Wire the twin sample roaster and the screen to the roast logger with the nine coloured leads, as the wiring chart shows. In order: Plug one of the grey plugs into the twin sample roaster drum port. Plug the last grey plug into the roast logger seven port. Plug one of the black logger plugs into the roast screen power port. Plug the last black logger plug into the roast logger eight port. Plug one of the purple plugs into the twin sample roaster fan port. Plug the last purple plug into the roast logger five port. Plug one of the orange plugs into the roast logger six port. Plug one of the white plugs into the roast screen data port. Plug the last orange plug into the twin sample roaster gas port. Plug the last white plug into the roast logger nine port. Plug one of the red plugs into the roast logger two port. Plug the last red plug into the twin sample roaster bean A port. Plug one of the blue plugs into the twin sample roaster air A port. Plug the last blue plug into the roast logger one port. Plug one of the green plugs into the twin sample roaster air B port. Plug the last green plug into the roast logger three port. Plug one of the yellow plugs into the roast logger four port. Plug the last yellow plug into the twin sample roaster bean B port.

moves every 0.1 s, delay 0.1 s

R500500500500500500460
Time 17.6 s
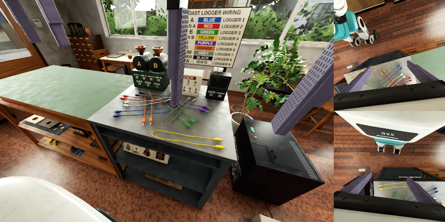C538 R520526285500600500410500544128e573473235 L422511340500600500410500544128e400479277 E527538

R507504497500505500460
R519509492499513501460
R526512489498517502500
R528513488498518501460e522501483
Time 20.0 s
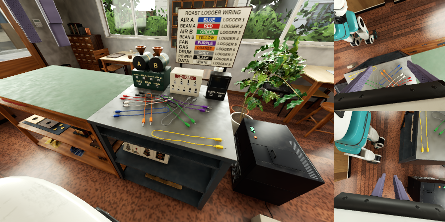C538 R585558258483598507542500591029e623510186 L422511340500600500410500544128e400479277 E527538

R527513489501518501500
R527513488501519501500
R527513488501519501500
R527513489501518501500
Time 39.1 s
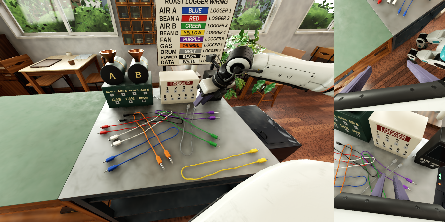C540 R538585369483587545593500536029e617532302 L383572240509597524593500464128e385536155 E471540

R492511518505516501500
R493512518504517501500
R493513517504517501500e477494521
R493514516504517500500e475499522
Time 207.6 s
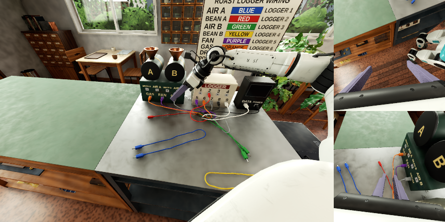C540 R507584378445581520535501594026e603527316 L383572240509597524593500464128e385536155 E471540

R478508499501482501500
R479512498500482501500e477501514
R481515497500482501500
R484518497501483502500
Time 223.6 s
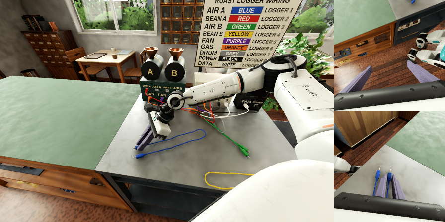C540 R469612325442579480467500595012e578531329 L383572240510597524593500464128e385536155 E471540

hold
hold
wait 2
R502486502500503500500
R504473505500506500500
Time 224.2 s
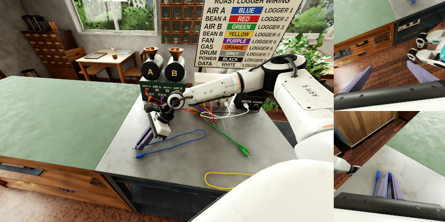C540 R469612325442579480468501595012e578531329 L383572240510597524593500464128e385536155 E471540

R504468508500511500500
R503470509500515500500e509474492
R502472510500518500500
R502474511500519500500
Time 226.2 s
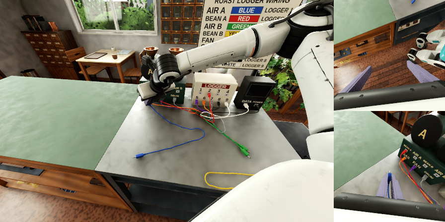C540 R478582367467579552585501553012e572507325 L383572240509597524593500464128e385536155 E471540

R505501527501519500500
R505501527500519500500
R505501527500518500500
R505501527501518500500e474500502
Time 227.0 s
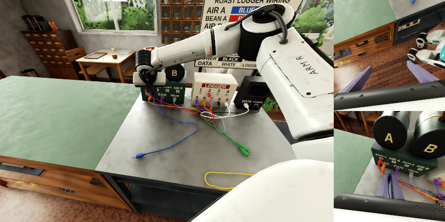C540 R482584391501579561600501498012e551508327 L383572240509597524593500464128e385536155 E471540

R503513519501510500500
R502514512
R501510506
R500505502500500500500
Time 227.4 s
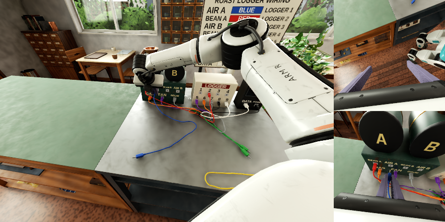C540 R483589399508579561599500486012e543514328 L383572240509597524593500464128e384536155 E471540

R500502501
hold
hold
hold
hold
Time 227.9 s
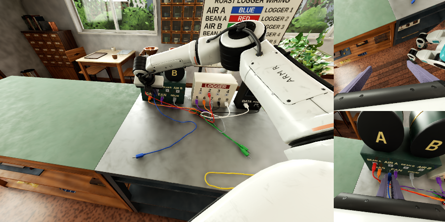C540 R483590399508579561599500486012e543515329 L383572240510597524593500464128e384536155 E471540

R500499505500501500500
R501498509500502500500
R501499509
R501500508
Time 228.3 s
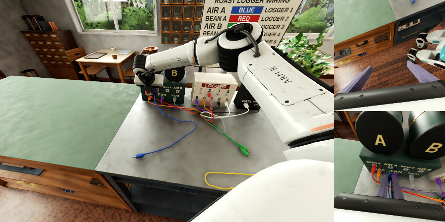C540 R483590402509579561599500484012e542516329 L383572240510597524593500464128e384536155 E471540

R500500507
R500500506
R501500505
R501500505
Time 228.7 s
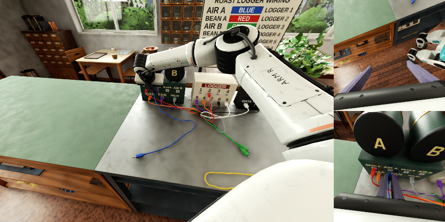C540 R484590404509579561599500484012e541517329 L383572240510597524593500464128e384536155 E471540

hold
hold
hold
R501500507503500500500
R502501511504500500500
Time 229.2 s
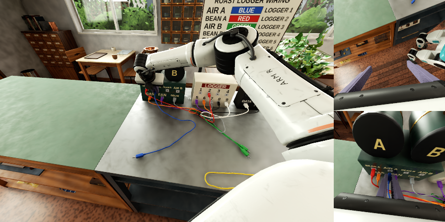C540 R484590405509579560599500484012e541517329 L383572240510597524593500464128e384536155 E471540

R502501513503500500500
R503501515
R503500514500500500500
R502500510499500500500
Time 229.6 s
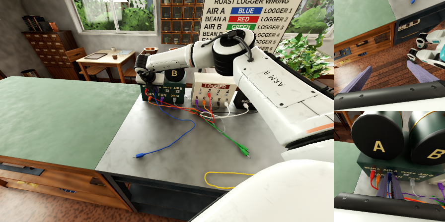C540 R484590408510578562599501484012e540519330 L383572240509597524593500464128e384536155 E471540

R502502510505500500500
R502503510510500499500e505505502
R502502511506500500500
R502500511500500501500
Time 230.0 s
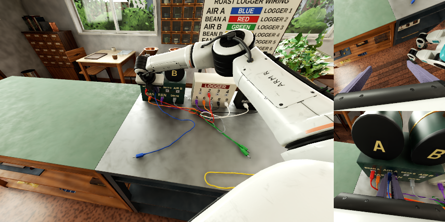C540 R484590408510576564599500484012e540520330 L383572240509597524593500464128e384536155 E471540

hold
R502501511502500500500
hold
hold
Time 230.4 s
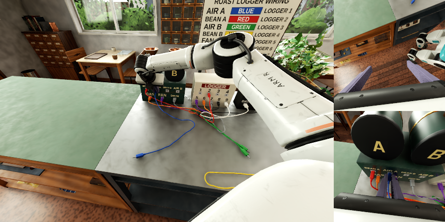C540 R484590408510578562599500484012e540520330 L383572240509597524593500464128e384536155 E471540

R501500504501500501500
R500499499499500501500
R500499498
R500499498
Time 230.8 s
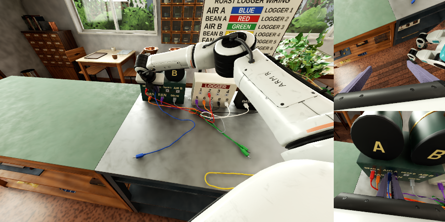C540 R484590407509578561599501484012e541520329 L383572240510597524593500464128e385536155 E471540

hold
hold
R500499498499500500511
hold
hold
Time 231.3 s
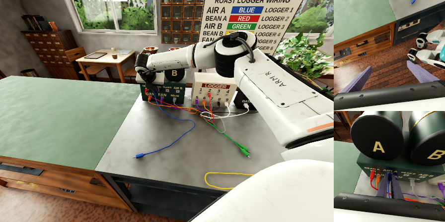C540 R484590407509579561599501484012e541520330 L383572240510597524593500464128e385536155 E471540

hold
hold
hold
hold
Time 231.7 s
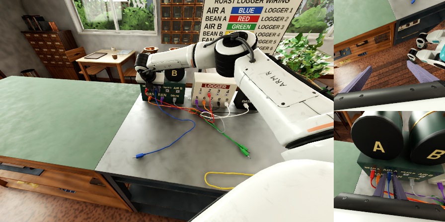C540 R484590407509579561599501484023e541520330 L383572240510597524593500464128e384536155 E471540

hold
R499490491500499500500
R497480481500497500500
R498480473500492500500
R499488469500486500500
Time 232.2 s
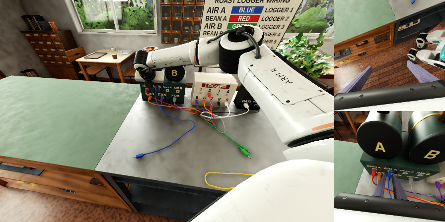C540 R483585403508579561599501487023e544516329 L383572240510597524593500464128e384536155 E471540

R500495470500483499500
R500498472500482499503
R500500472499482500500
R501500472499482500500
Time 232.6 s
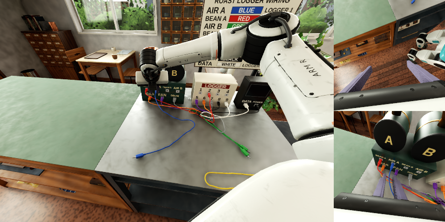C540 R483582389493578562599500511023e558511328 L383572240510597524593500464128e384536155 E471540

R501500473499482500500e528497495
R500500472499482500500
R500500472499482500500
R501500472500482500500
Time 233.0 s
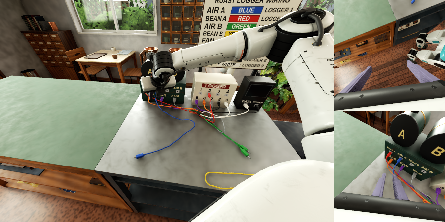C540 R483582377476578557593500538026e571510326 L383572240510597524593500464128e385536155 E471540

R501500473500483500500
R500500473499483500500
R500500472499482500500
R501501472500482500500e521503492
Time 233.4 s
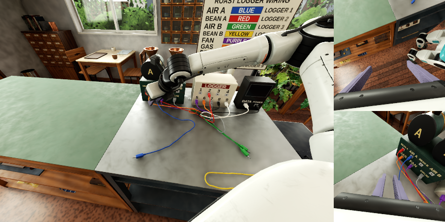C540 R483582365462578549579500561026e582512324 L383572240510597524593500464128e384536155 E471540

R501501473500482500500
R500501473499482500500
R500501473499482500500
R501501473500482500500
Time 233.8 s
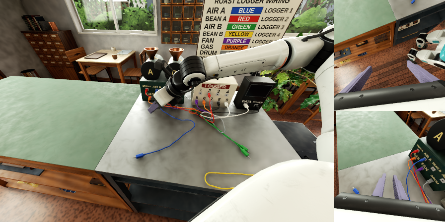C540 R484582352450578536559500581026e591515320 L383572240510597524593500464128e385536155 E471540

R501502474500483500500
R500504474500483500500
R500505475500482500500
R501505475499482499500
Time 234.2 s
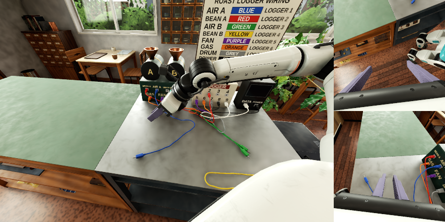C540 R484583340442578522535500594026e597519318 L383572240510597524593500464128e385536155 E471540

R501506476499482499500e505504498
R500509477500482500500e503504499
R500512479500482500500
R501514480500482500500
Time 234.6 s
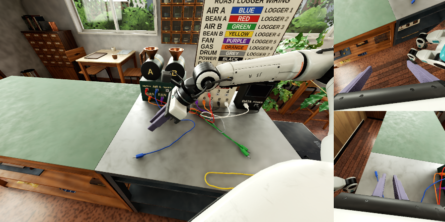C540 R484586330439579505508500600026e599521317 L383572240510597524593500464128e385536155 E471540

R500518483500482500500
R500522485500482500500
R500520488500485500500
R500515491500489500500
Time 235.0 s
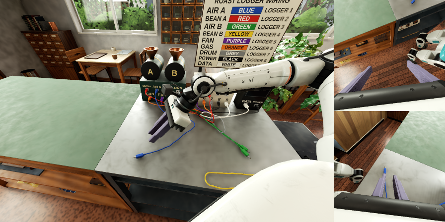C540 R484594322440579488481500598026e598525319 L383572240509597524593500464128e384536155 E471540

R500509495500493500500
R501504497500496500500
R501502499
hold
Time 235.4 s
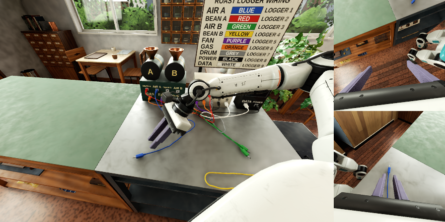C540 R485598319441579481469500595026e596527320 L383572240509597524593500464128e385536155 E471540

hold
hold
R489505496500501500497
R478511492e475494513
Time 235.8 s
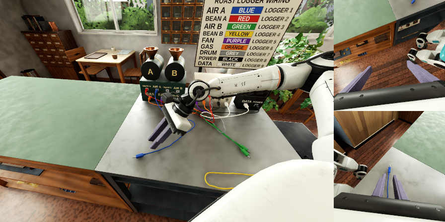C540 R484599319441579481469500595026e596527321 L383572240509597524593500464128e384536155 E471540

R476515491500501500500e473494513
R479516493
R486516495500501500500
R492516497
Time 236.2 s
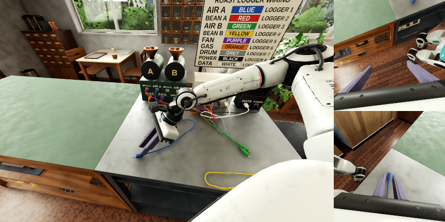C540 R474605315441579482470500595023e585525326 L383572240509597524593500464128e384536155 E471540

R496516499
R497515499
R498509499
hold
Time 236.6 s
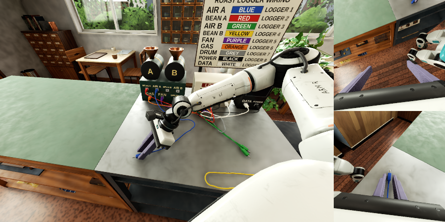C540 R472612314441579482470500596023e580527328 L383572240509597524593500464128e384536155 E471540

hold
R500500500500500500477
hold
hold
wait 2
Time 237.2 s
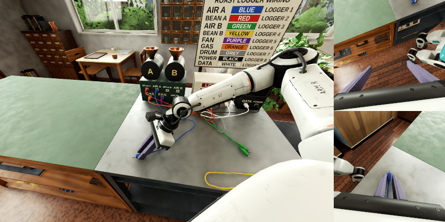C540 R472612315441579482471500596013e580528328 L383572240510597524593500464128e384536155 E471540

hold
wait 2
R503485502500502500500
R507471504500505500500
R510463507500510500500e518481489
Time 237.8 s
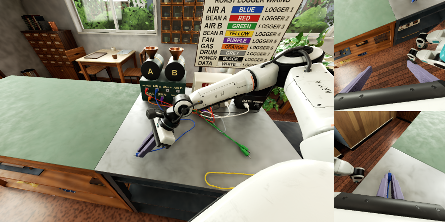C540 R473607315441579483473500596012e582527327 L383572240510597524593500464128e384536155 E471540

R510462509500515500500
R512465511500518500500e523490486
R514471513500519500500e524498486
R517477516499519500500
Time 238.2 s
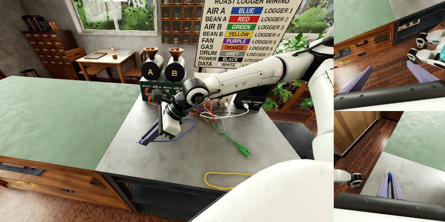C540 R478592320438579498496500600012e591520322 L383572240510597524593500464128e385536155 E471540

R520483518499518500500
R522487520500518500500
R523490522500518499500
R524493522500518499500
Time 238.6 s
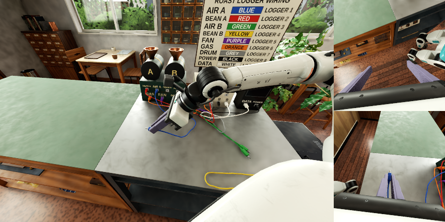C540 R487585328440579515525501597012e601521316 L383572240510597524593500464128e384536155 E471540

R525495523500519499500
R527496523500519500500
R527497524501518500500
R527498524501518499500
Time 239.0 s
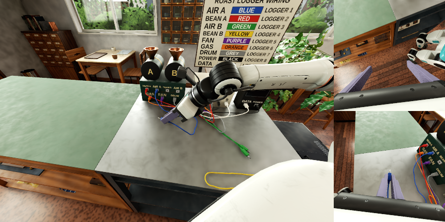C540 R499582338447579531551501586012e609525310 L383572240510597524593500464128e385536155 E471540

R528499524500519499500e508504492
R528499525500519500500e508504492
R529500525500518500500e507504492
R529501525500518499500e505505495
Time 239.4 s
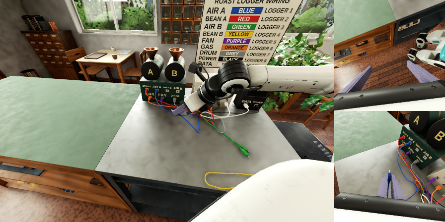C540 R511582349458579545573501568012e613529306 L383572240510597524593500464128e385536155 E471540

R528500526500519499500e503504498
R528500526500519500500
R528500526501518500500
R528501526500518499500
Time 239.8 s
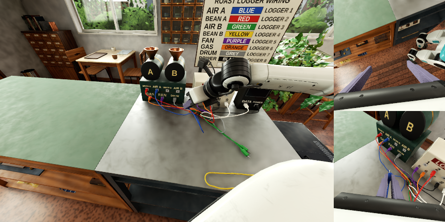C540 R524582361472579555590501545012e615531304 L383572240510597524593500464128e385536155 E471540

R527501526500519499500
R527501526500519500500
R527501527501518500500
R525502528501518499500
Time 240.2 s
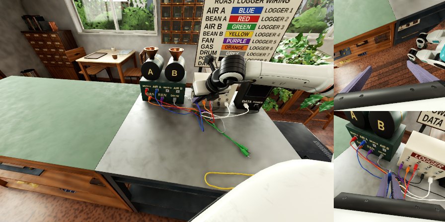C540 R537582372489579560598501517012e615530305 L383572240510597524593500464128e385536155 E471540

R522503529500518499500
R518506528500516500500
R515510526500514500500
R510513519501509500500
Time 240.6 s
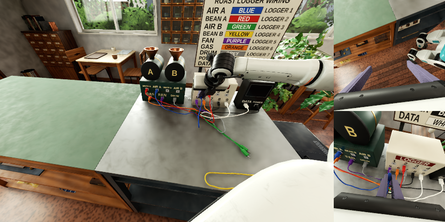C540 R546585385505579561600500491012e610528309 L383572240509597524593500464128e385536155 E471540

R504514511501503500500
R501511505
R500505503
R500502501
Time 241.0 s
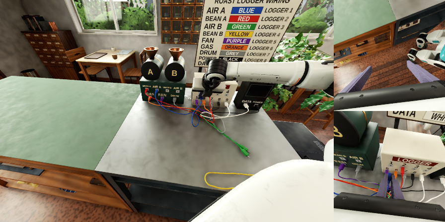C540 R548590390509579561599500486012e607528312 L383572240509597524593500464128e385536155 E471540

hold
hold
hold
hold
R501500505500501500500
